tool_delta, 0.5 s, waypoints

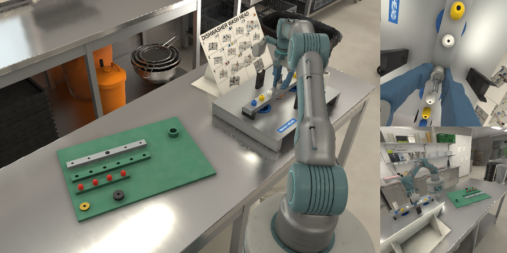R 370 912 1372, -1 100 1, -70 -1 72, 25. Base. Camera 1041, 0 64 77, 100 -1 0

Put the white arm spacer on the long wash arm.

R501500502498499500512 B500501500
